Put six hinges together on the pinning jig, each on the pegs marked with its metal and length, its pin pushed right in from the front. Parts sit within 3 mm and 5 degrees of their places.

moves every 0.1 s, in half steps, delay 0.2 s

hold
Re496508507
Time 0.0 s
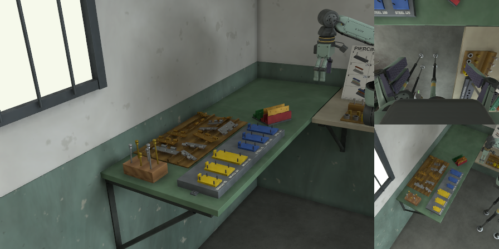C522 R637628667500600500556500583120e718607661

Re492518514
hold
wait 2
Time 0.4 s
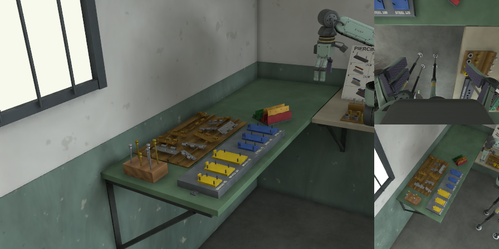C522 R638628667500600500557500583120e717609662

B501500500
B509501500
B523502500
B539504500
B551505500
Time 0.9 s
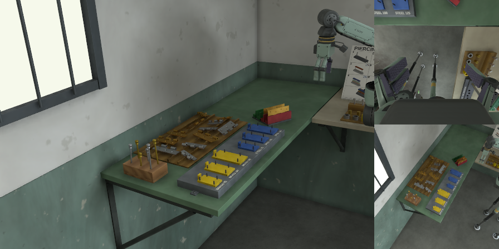C522 R637628667500600500556500583120e716610663

B559506500
B562506501
B559506501
B552505500
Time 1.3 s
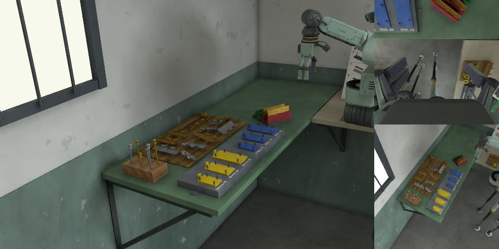C522 R617628678500600500556500583120e694610676

B542504500
B528502500
B512501500
hold
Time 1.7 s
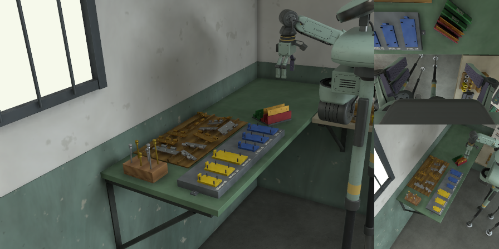C522 R600628687500600500556500583120e680609683

hold
hold
hold
hold
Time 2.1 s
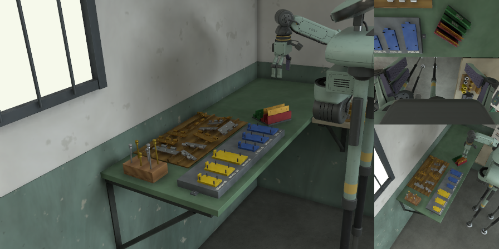C522 R598628689500600500556500583120e677609685

hold
R490506499e496492499
R473514501498500499500e488482499
R442530501496500499500e463484515
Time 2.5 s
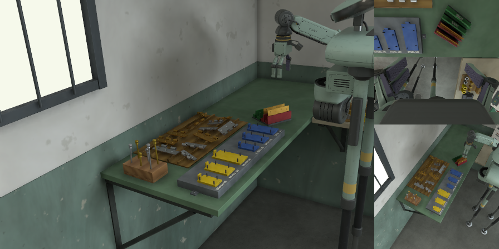C522 R598628689500600500556500583120e677609685

R413544502492500498460e436490533
R394554501492500500460e416498544
R390556502492500500460e410502543
R388558500492498500460e405506541
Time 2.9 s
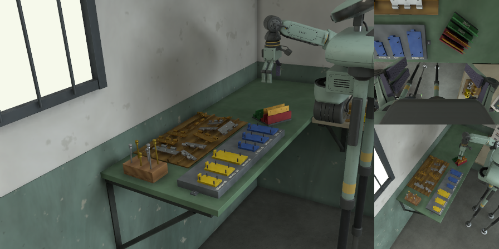C522 R582636689502600495556503582117e666606690

R384560501492498500460e397510537
R384560503492500500460
R385558503492500500460
R386558501491500502467
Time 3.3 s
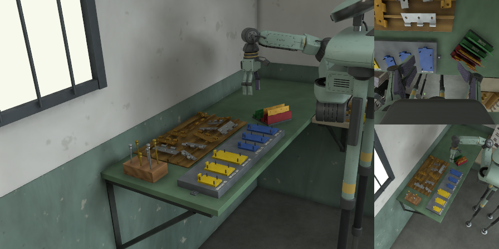C522 R562647690503599490556507583088e650607696

R386560501491500502500
R386560501492500500500
R384560501492500500500
R384560501492500500500
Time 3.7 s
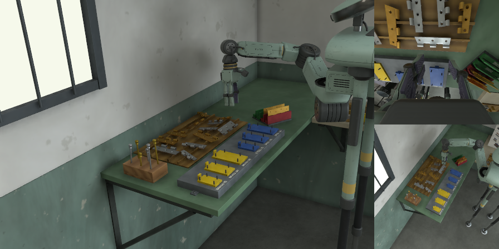C522 R536660690504598482556512582050e623615702

R392558501492500500500
R413556500494500500500
R438550498
R466536497499500502500
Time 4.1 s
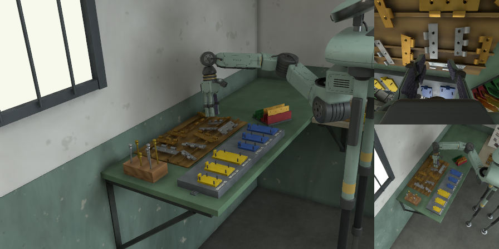C522 R515672690506597476556517581051e601623700

R486518496499500502500e492504498
R498506499
hold
hold
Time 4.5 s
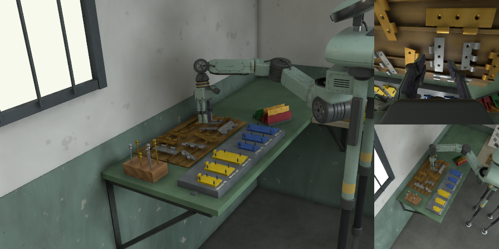C522 R510677690505597476556517581051e597626699

hold
hold
R502512494
R504524491
R505534489
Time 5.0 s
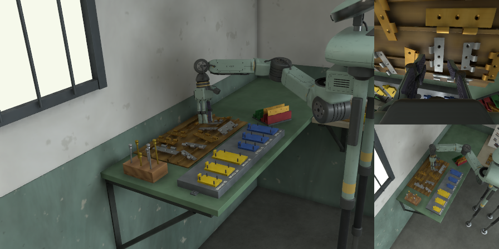C522 R511677690505597476556517581051e598626699

R504536491
R502528494
R501518496
R501508498
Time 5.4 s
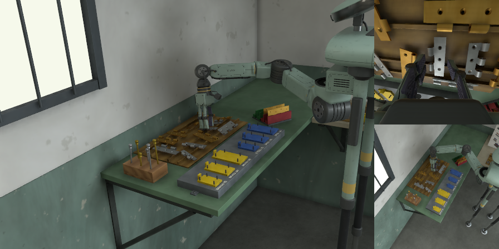C522 R511684688505597476556517581051e599629700

R501504498
hold
R500500500501500498481
hold
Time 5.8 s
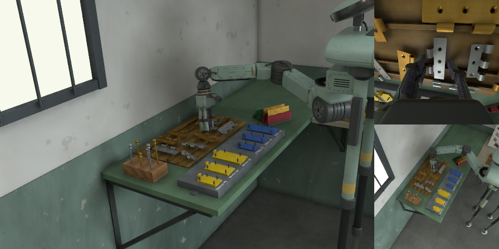C522 R511685687505597476556517581051e599630700

hold
hold
hold
hold
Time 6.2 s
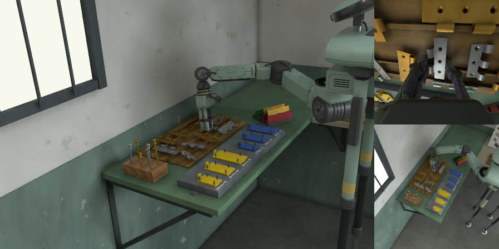C522 R511685687506597476556517581039e598630700

hold
R500500500500500500490
hold
hold
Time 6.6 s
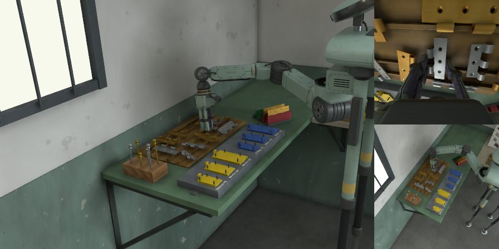C522 R511685687506597476556517581039e598630700

hold
hold
R500488500
R501474498
R505448495
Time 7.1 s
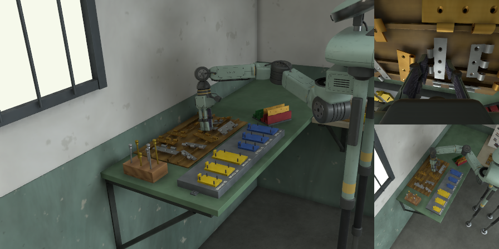C522 R511685687506597476556517581039e598630700

R513432489501500502500
R539444471503500505500
R563468450503502505500
R585488435503502505500e591478517
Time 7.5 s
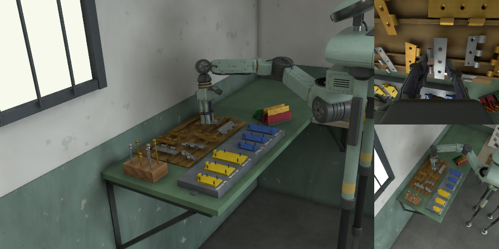C522 R515674685504597477555517581039e602624700

R593494429502502507500e593482514
R598498426502502507500e597482509
R593500427502502507500
R594500425502500507500
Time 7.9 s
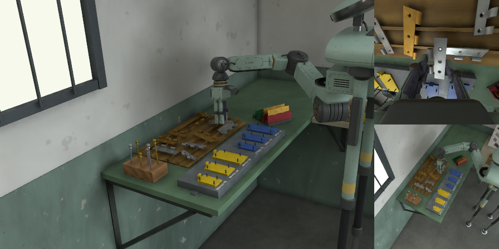C522 R530672673499598480556517581039e617620703

R594500425505500505500
R596500426505502505500
R591502429502502507500e575490489
R575508443501500504500
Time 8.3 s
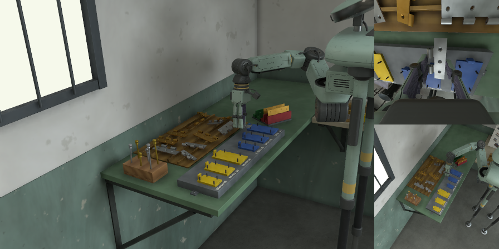C522 R549672657494599484556517581039e634618703

R552514460501500502500
R529514477
R511510490
hold
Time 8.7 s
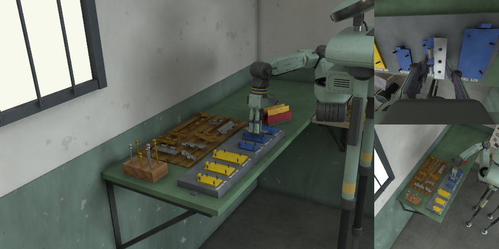C522 R563674647490599486556517581039e646616701

hold
hold
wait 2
R500504500498500501500
R502508501
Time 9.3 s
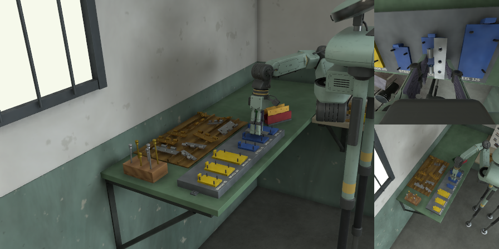C522 R564675646491599486556517581039e647617701

R502512501
R500516500
R501518498
R500516500
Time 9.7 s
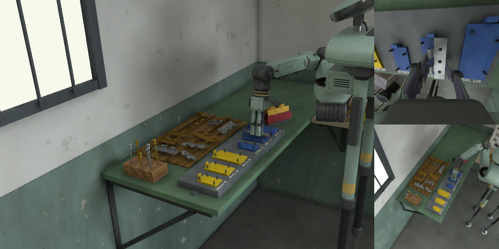C522 R564677646490598485556518581039e648618701

R500510500
hold
R500502500
hold
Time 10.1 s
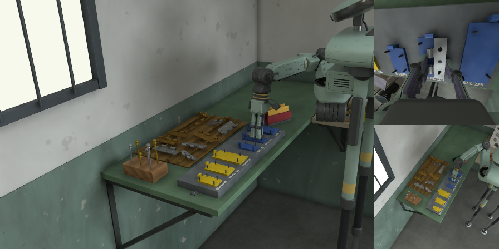C522 R564680646490598485556518581039e648619701

hold
R500502500500500500510
R500502500500500500506
hold
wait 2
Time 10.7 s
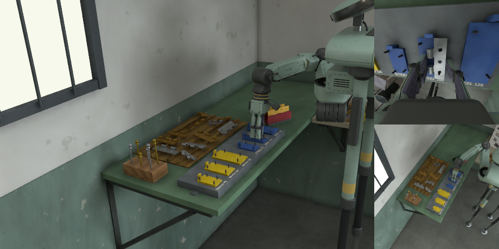C522 R564680646490598485556518581045e648619701

hold
R500490500
R498478499
R485460500
R467454500500498500505
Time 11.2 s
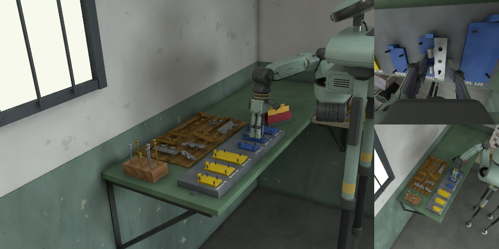C522 R564679646490598485556518581045e648619701

R428468498500496500500
R389488496500494500500e384474501
R365502496500492500500
R356504496502492501500
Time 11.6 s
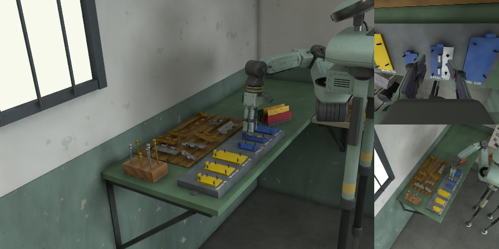C522 R554671646490598485554518582050e640616702

R353504495502492501500
R355506495501492502500
R355506495501492502500
R361508495501492502500
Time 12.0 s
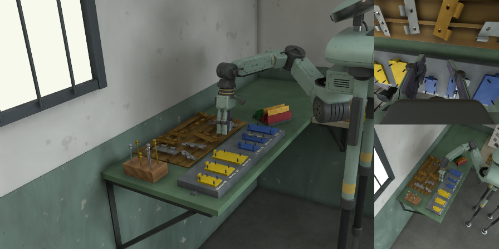C522 R525672645493598484550517585050e612614700

R386514495501494502500
R417522495501496502500
R453520498
R482514499
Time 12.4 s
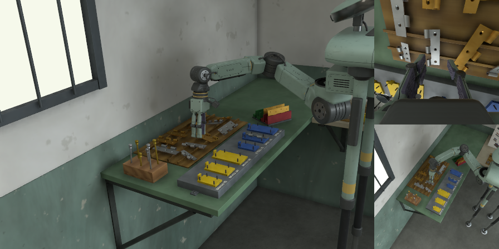C522 R499674644493599484545517588050e587618692

hold
hold
R500502500
hold
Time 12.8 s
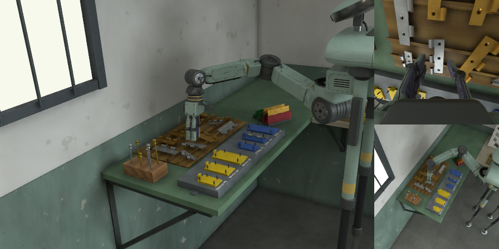C522 R495676644493599485545517588050e582620690

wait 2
R499512498
R499524496
R498532493502498501500
R498532493
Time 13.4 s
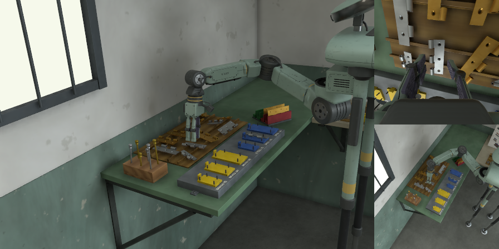C522 R495679643492599485545517588050e582621690

R497524495500500500500
R501516498
R500508500
R500504500
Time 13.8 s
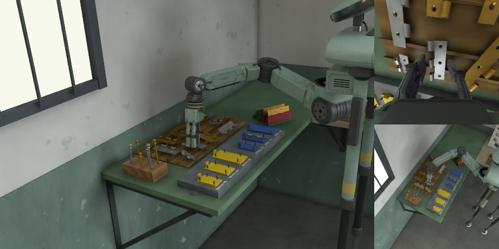C522 R495684642492599485544517588050e581623690

hold
R500500500500500500482
R500500500
hold
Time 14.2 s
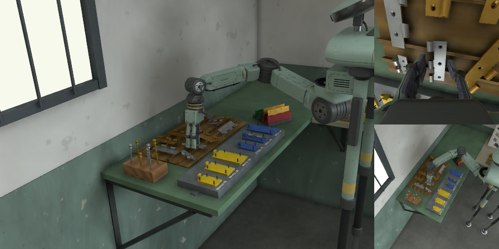C522 R495684642492599485544517588050e581623690

hold
hold
hold
hold
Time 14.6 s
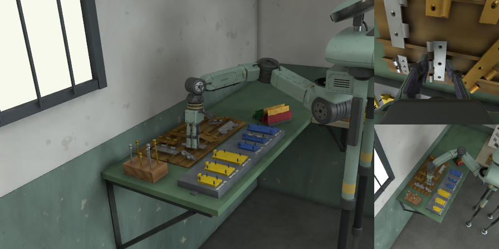C522 R495684642492599485544517588039e581623690

R500500500500500500490
hold
hold
hold
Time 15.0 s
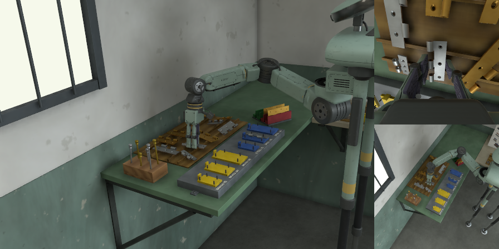C522 R495684642492599485544517588039e581623690

hold
R500488500
R500474500
R504454501500506500500
R512446501501516496500e510462494
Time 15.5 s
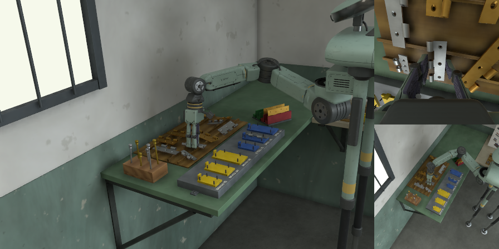C522 R495682642492599485544517588039e581622690

R529458499500544492500e521452497
R548478498502572486500e530466506
R565494498502594484500e535486515
R571494498505602483500e536498520
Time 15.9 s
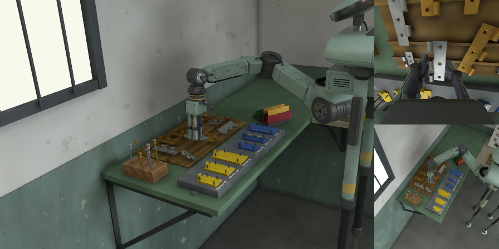C522 R499675642493599487562514577039e583616689

R573496498504608485500e535498517
R575496499506612485500e535502517
R573496498507610487500e533504517
R573496498507608489500e531506516
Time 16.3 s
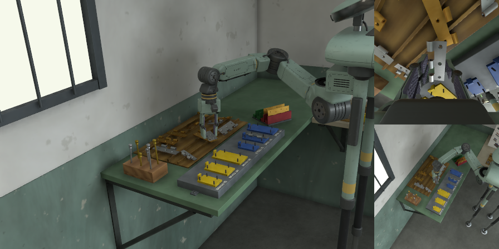C522 R515673642497600495600503505039e593614694

R573496498508610492500e534496513
R573496498510610492500e534492511
R573496498512610495500e533486507
R573496498513610497500e531494508
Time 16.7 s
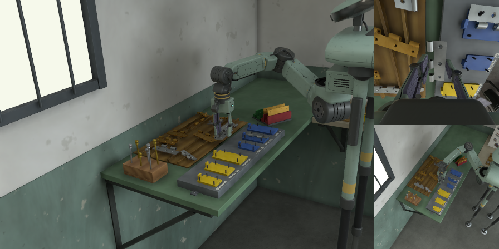C522 R530673641502600502575500434039e600614696

R575496499515612500500e536484505
R575498499515612500500e533490507
R573498498516610502500e532486502
R569498497515602504500e528496505
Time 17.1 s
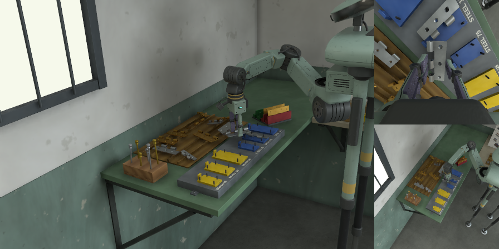C522 R545672641506599509507508401039e608611698

R556504498515586504500e525486500
R540512498510562503500e519482497
R521514499506536502500e511486497
R508510500
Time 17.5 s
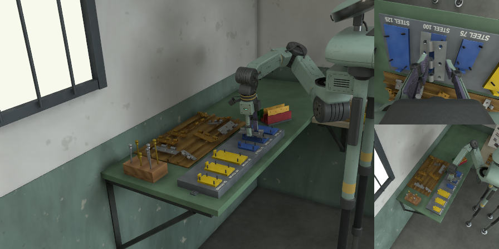C522 R556673641509599514453516413039e612610698

hold
hold
hold
hold
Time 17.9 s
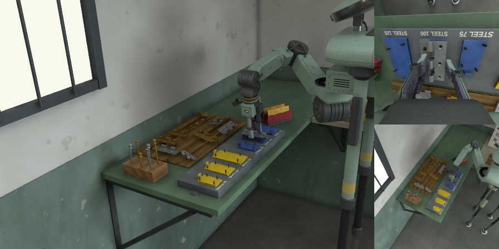C522 R558675641510598514444517419039e614608698

hold
R501504498
R501508498
R500514500e493514504
R500518500e490526508
R500518500e489536512
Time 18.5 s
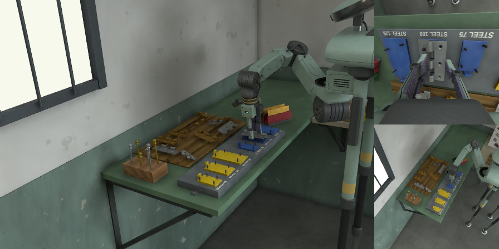C522 R558676640510598514445517419039e613608698

R500516500e493530511
R500510500e495518505
Re496508501
R500502500
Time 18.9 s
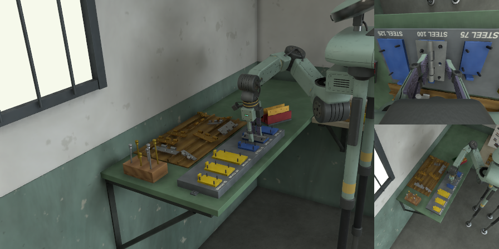C522 R558679641510598514444517419039e611614700

hold
hold
R500502500500500500510
R500502500500500500506
hold
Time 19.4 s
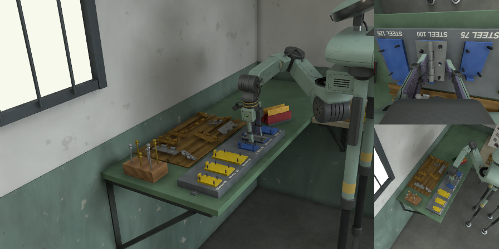C522 R558679641510598515445518419039e611615700

R500502500
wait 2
R500490500
R498478499
R488462505
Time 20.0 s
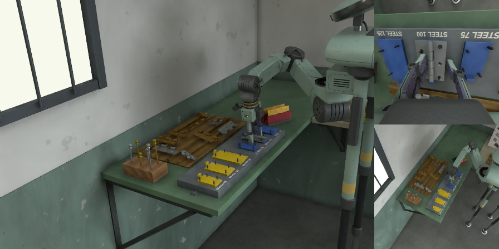C522 R558680641510598515445518419045e611615700

R472456511500500500505
R438466525
R406486537
R385500546500498500500
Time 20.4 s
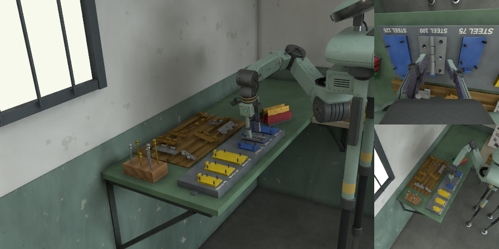C522 R556673642510598515444518419046e611612699

R378504549e434520485
R375504550
R373506552501498502500
R373504552
